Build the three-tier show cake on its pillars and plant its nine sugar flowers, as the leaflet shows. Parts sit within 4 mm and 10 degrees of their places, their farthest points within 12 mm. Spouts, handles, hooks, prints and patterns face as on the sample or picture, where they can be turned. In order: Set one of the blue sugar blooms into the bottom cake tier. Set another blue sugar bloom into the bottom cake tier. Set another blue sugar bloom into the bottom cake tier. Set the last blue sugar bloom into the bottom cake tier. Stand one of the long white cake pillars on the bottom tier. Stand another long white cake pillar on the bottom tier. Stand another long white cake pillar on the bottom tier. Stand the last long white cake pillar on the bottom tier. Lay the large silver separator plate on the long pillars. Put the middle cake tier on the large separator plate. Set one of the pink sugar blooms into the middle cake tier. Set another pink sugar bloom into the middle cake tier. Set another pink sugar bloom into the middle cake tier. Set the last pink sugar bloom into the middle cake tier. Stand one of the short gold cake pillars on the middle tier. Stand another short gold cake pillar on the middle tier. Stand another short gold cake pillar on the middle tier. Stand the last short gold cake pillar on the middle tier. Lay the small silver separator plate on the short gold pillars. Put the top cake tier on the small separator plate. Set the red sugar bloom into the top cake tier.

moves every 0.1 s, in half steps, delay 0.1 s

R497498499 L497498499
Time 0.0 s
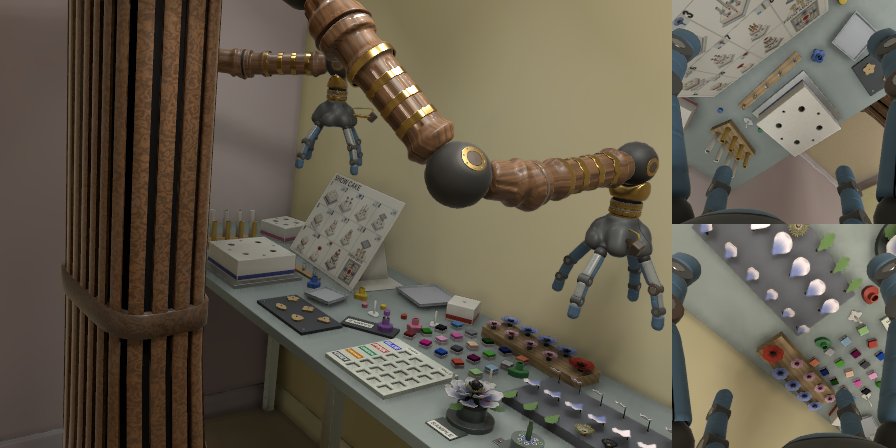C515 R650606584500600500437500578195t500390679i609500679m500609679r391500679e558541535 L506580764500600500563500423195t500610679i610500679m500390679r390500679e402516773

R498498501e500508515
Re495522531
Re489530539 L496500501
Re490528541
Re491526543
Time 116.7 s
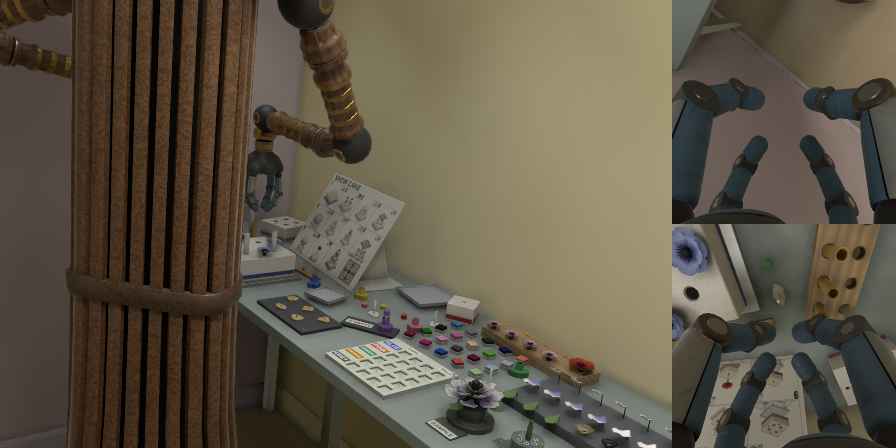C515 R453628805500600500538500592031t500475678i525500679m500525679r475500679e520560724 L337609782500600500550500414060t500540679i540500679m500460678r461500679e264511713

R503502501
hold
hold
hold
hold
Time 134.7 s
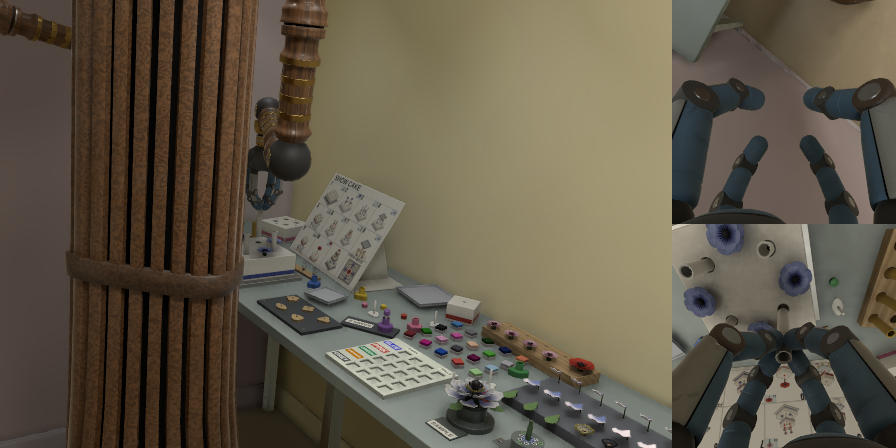C515 R457620772500600500538500592009t500486678i514500678m501514679r485500678e482566672 L337589782500600500550500414060t500540679i540500679m500460678r461500679e264491713

hold
hold
R503510497502500499500
R503522497
R501526496
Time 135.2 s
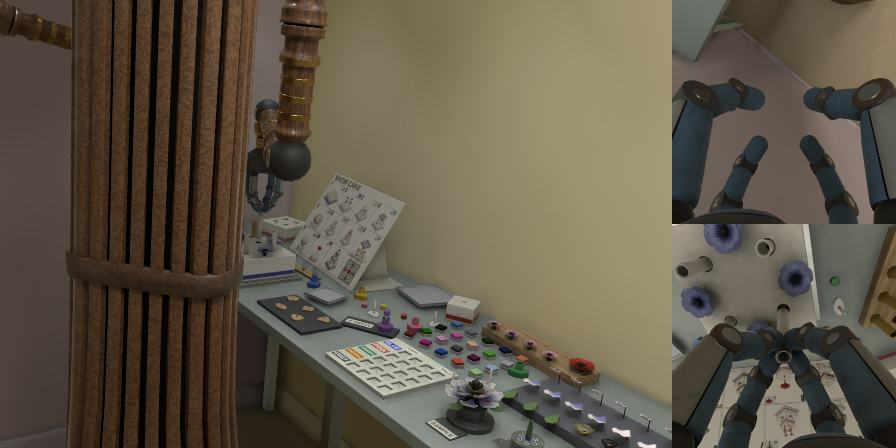C515 R457622773500600501538499592009t500486678i514500678m501514679r485500678e482566672 L337589782500600500550500414060t500540679i540500679m500460678r461500679e264491713

R501524497
R501530497
R503540497
R503548495
R503552495
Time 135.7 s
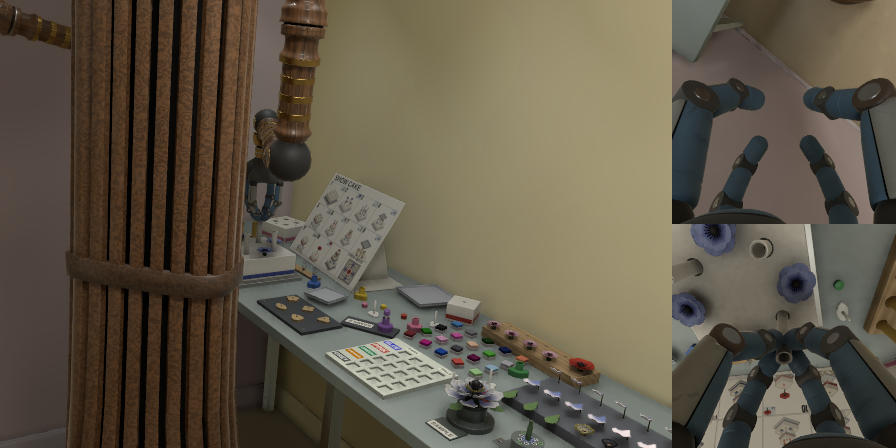C515 R457629773500600501538499592008t500486678i514500678m501514679r485500678e482566671 L337589782500600500550500414060t500540679i540500679m500460678r461500679e264491713

R503548495
R503542495t500524484m498464474r534498475
R503536495
R503532495
Rm500464473r534500475
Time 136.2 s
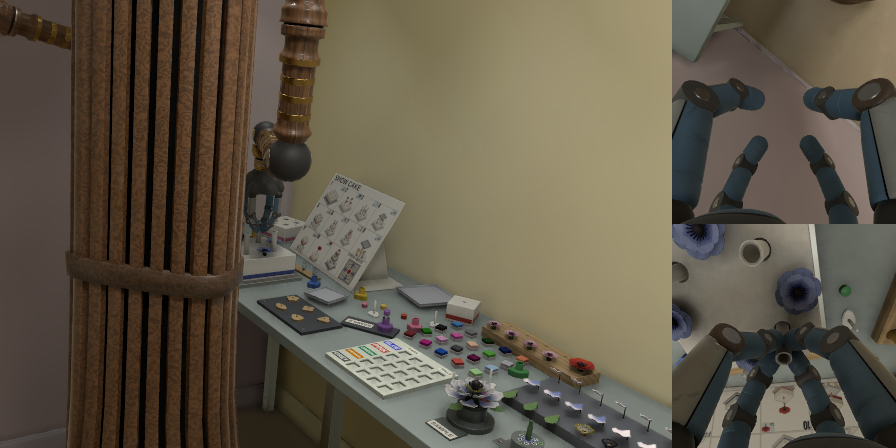C515 R457637773500600501538499592008t500486678i513500678m500514679r485500678e482566671 L337589782500600500550500414060t500540679i540500679m500460678r461500679e264491713

hold
hold
R504512494t500519488i473500482m500472481r527500482
R504500492t500507497i490500495m500490495r510500495
R503500495t500499500i500501500m500501500r499500500
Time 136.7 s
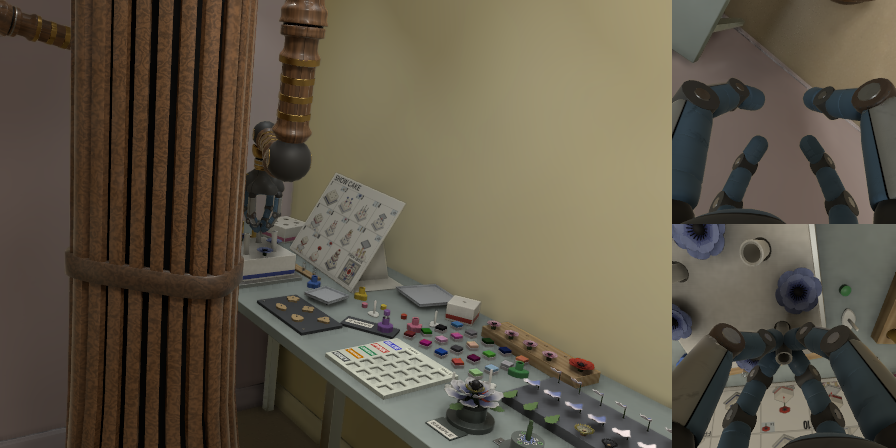C515 R457637773500600501538499592009t500486678i514499678m501514679r485500678e482566671 L337589782500600500550500414060t500540679i540500679m500460678r461500679e264491713

Rt500499500i501500500r499500500
Rt500499499i501500499m500501499r499500499
Rt500498499i502500499m500502499r498500499
Rt500494499i506500499m500506499r495500499
Rt500493500i508500500m499508500r492500500
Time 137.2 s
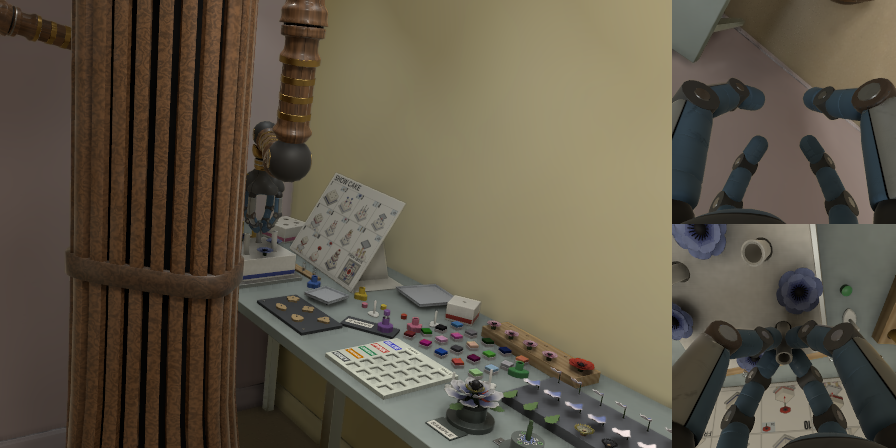C515 R457637773500600501539499592015t500483678i517500678m501517678r482500678e482566671 L337589782500600500550500414060t500540679i540500679m500460678r461500679e264491713

Rt500495501r495500501
R501498497i503500501m500503501
hold
hold
hold
R501480497
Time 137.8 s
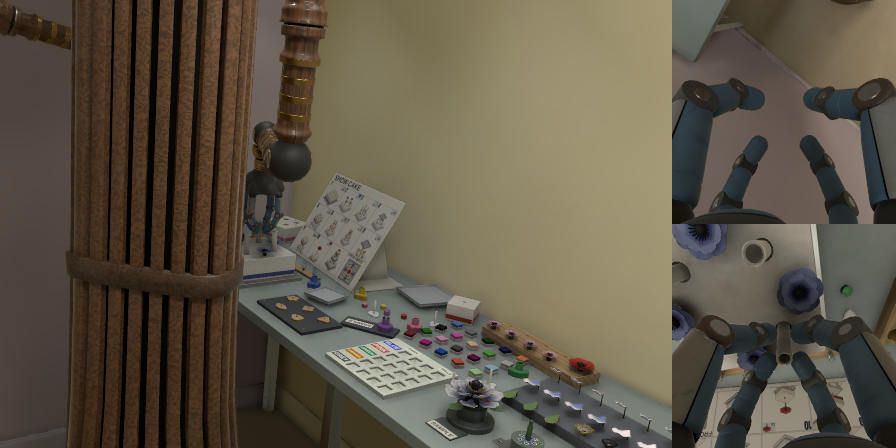C515 R457637772500600501538499592027t500477679i523500679m500524679r476500679e482566670 L337589782500600500550500414060t500540679i540500679m500460678r461500679e264491713

R501462497
R501456497
R501460497
R501474497
hold
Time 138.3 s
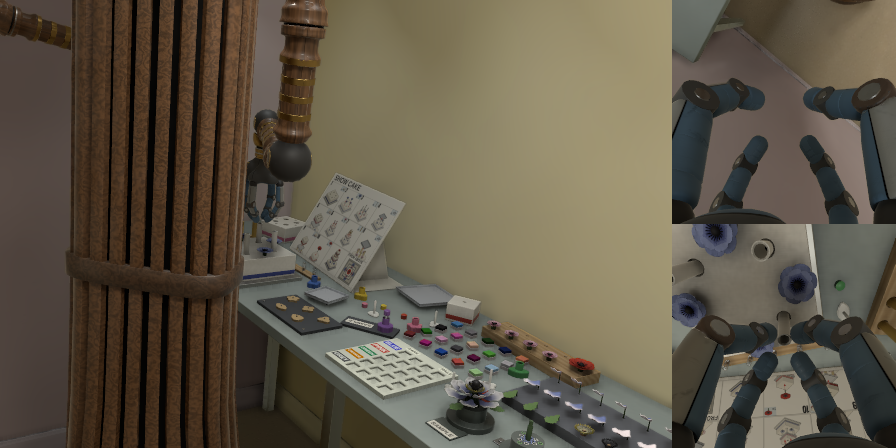C515 R457628772500600501538499592027t500477679i523500679m500524679r476500679e482566670 L337589782500600500550500414060t500540679i540500679m500460678r461500679e264491713

hold
hold
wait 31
R501482497t500496500i504500500m500504500r496500500
R503462497t500490500i510500500m500509500r490500500
R508434498500498500500t500485500i515500500m500514500r485500500e488498508
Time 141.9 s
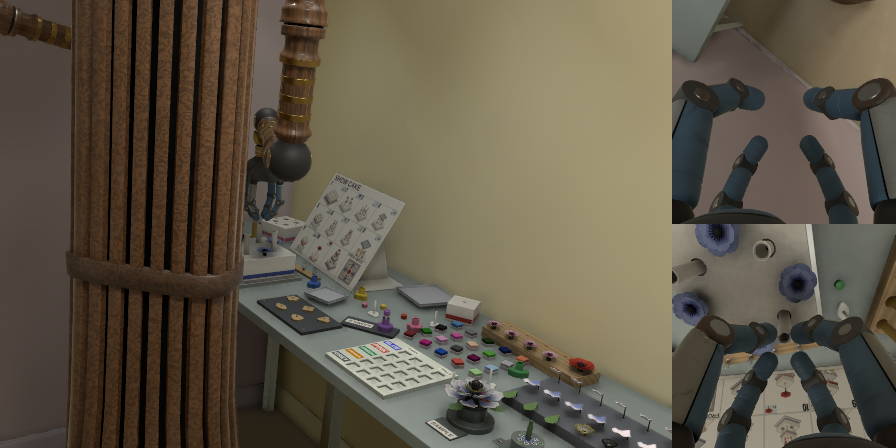C515 R457626772500600501538499592028t500476679i524500679m500524679r476500678e482566671 L337589783500600500550500414060t500540679i540500679m500460679r461500679e264491713

R516410497500496500500t500483500i518500500m500518500r482500500e472498511
R528380495500494500500t500482500i519500500m500519500r481500500e456496514
R542350493500494500500t500482500i519500500m500519500r481500500e434494517
R548344491t500482500i519500500m500519500r481500500e397490514
R550356480498494501500t500482500i519500500m500519500r481500500e361486507
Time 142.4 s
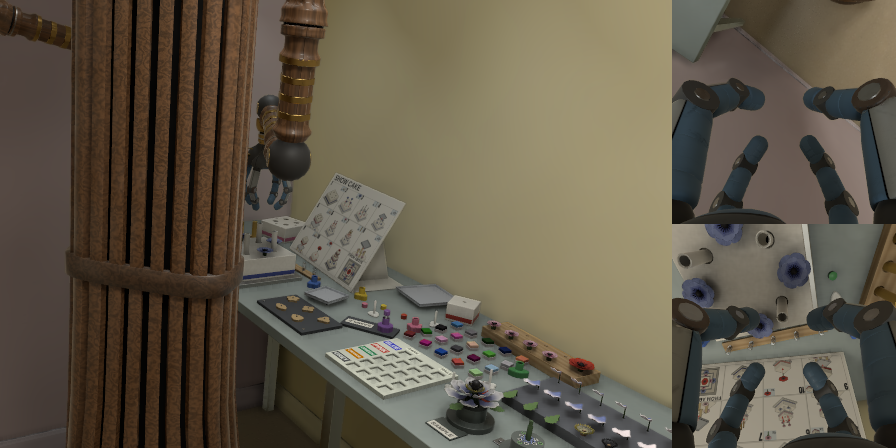C515 R459617774501600502537498593077t500451679i547500678m500547679r452500678e481565672 L337589782500600500550500414060t500540679i540500679m500460678r461500679e264491713

R552372466t500483500i519500500m500519500r481500500e326478501
R553390449492494502500t500483500i519500500m500519500r481500500e307470493
R554410432t500482500i519500500m500519500r481500500e301462488
R553434418t500482500i519500500m500519500r481500500e302458484
R564454410484496503500t500481500i519500500m500519500r481500500e312454489
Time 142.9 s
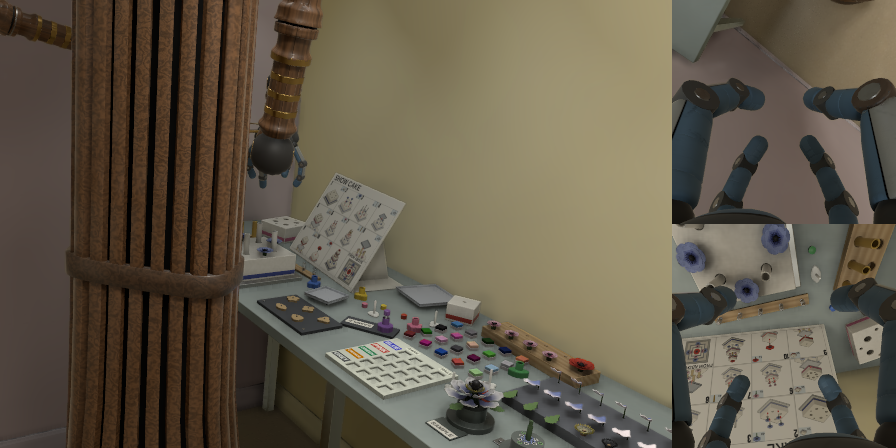C515 R466598782501600508535492593132t500423679i576500679m500576679r424500679e469564678 L337589783500600500550500414060t500540679i540500679m500460678r461500679e264491713

R591464410484496501500t500484500i519500500m500519500r481500500e328448507
R615470425487494500500t500488500e364446535
R620482455493494498500t500492500e420456559
R615492484497496497500e464466572
R614498489497496497500t500499500e480468576
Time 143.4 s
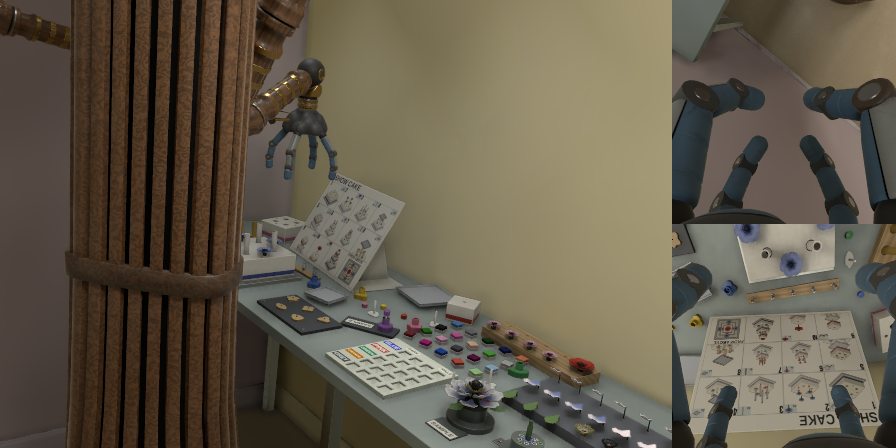C515 R488589769498600502530499595180t500400679i599500679m500599679r400500679e438554684 L336589782500600500550500414060t500540679i540500679m500460678r461500679e264491713

R614500482499496496500t500501500e487468578
R612500477501496496500e492466578
R608498471501496496500e500464584
R607498468501496496500e509462587
R610500465501496496500e521460590
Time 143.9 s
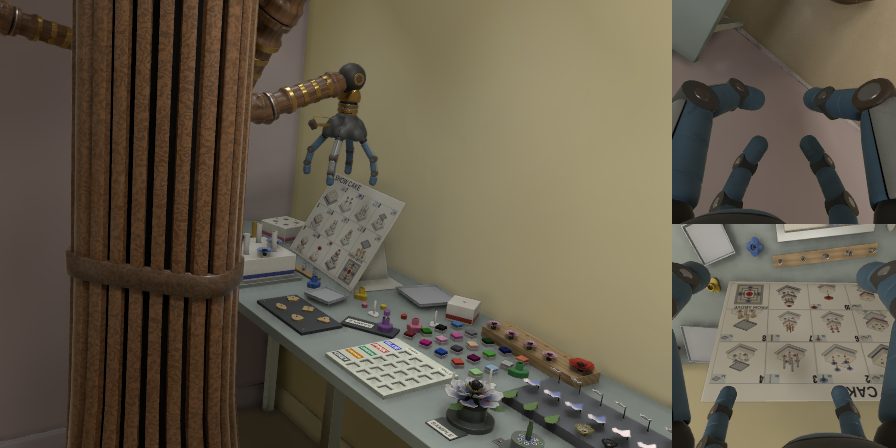C515 R517589763498600501525500597181t500399679i600500679m500600679r400500679e435544706 L337589783500600500550500414060t500540679i540500679m500460678r461500679e264491713

R609500461499496496500e530456593
R607500455499496496500e540454592
R606500451501496496500e549454587
R603500448501496496500e564476563
R600502445499496496500e579506529
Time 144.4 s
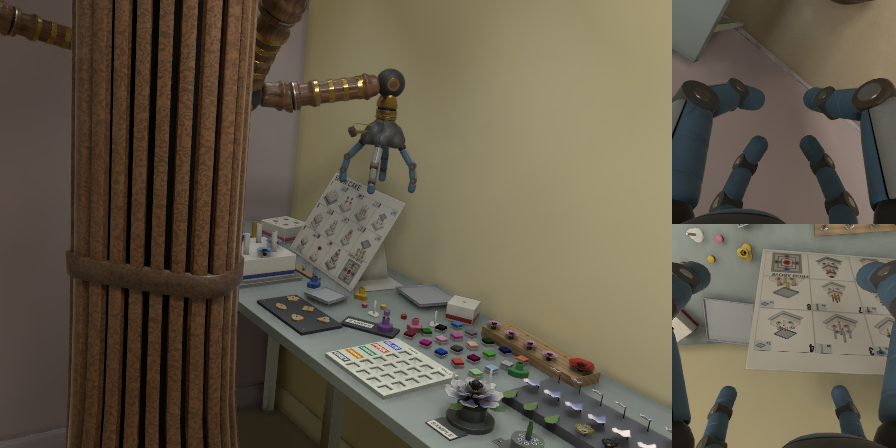C515 R544590752499600501520500598181t500399679i600500679m500600679r400500679e445533731 L337589783500600500550500414060t500540679i540500679m500460679r461500679e264491713

R599512441499496498500e585524509
R593526443501494497500e581528497
R586544447e572530488
R576562457501496497500e562528482
R562578463501496497500e550526478
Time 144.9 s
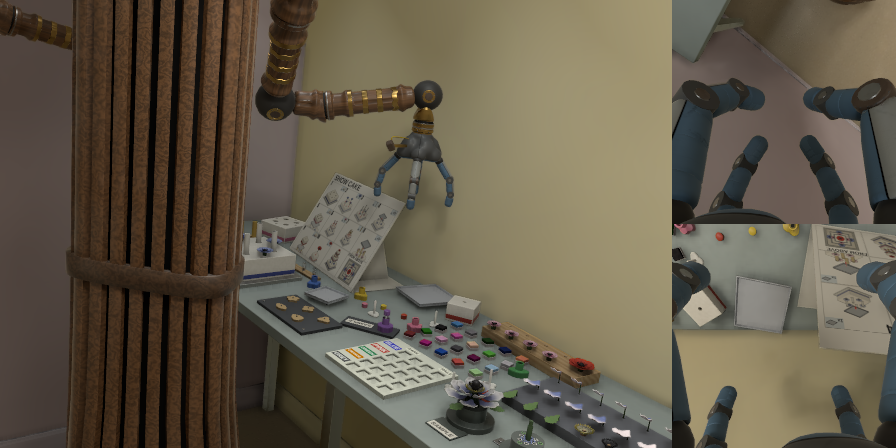C515 R569596738499600500515500599181t500399679i600500679m500600679r400500679e467538734 L337589782500600500550500414060t500540679i540500679m500460678r461500679e264491713

R549590470501496497500e535526472
R535598478501496497500e526526471
R525602486501496497500e519526469
R516604491501496496500e513532456
R509602495501496497500
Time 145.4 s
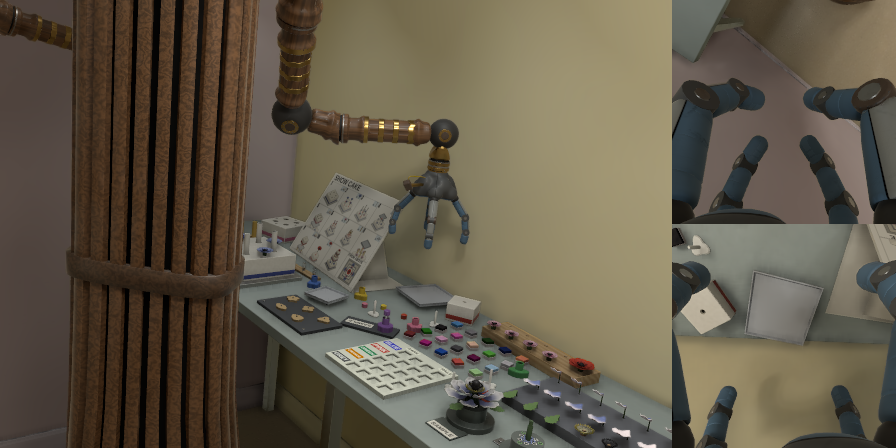C515 R580621731499600500511500599181t500399679i600500679m500600679r400500679e478545726 L337589782500600500550500414060t500540679i540500679m500460678r461500679e264491713

R506592498
R504566499501500497500
R502538499
R502516499
hold
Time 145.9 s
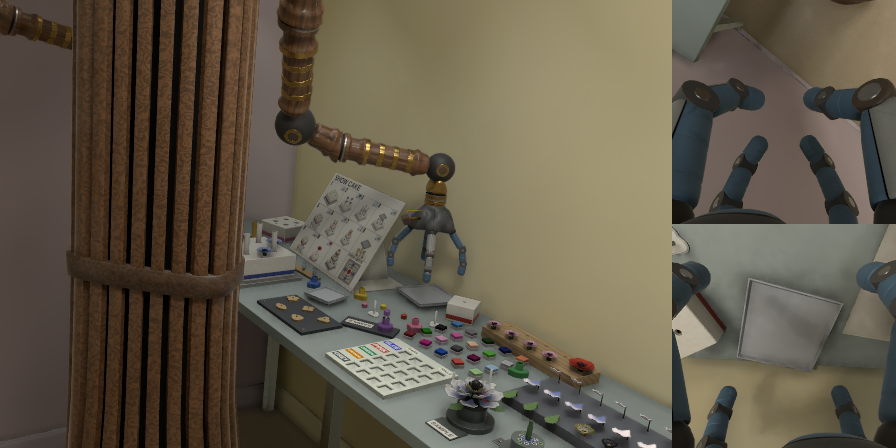C515 R582642730500600500509500600181t500399679i600500679m500600679r400500679e481550718 L337589782500600500550500414060t500540679i540500679m500460679r461500679e264491713

hold
hold
R502500499
hold
R503502501
hold
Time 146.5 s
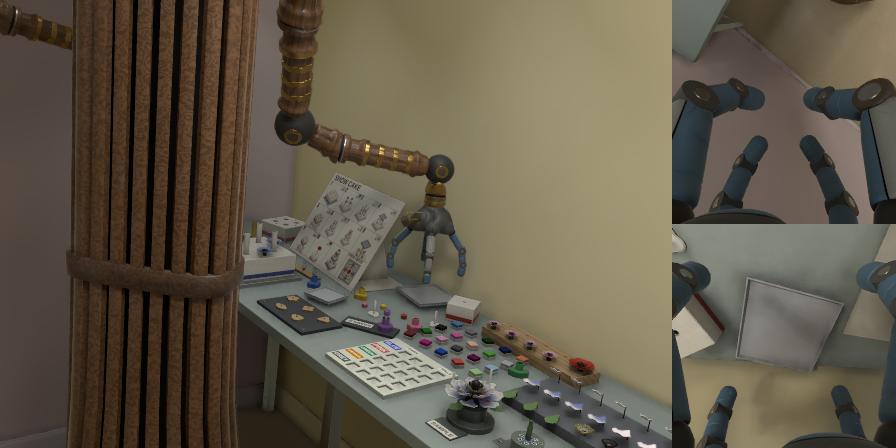C515 R582643731500600500509500600181t500399679i600500679m500600679r400500679e481551718 L337589782500600500550500414060t500540679i540500679m500460678r461500679e264491713

hold
R508510504
R516524510
R521546514e535496505
R524562517500498500500e544496505
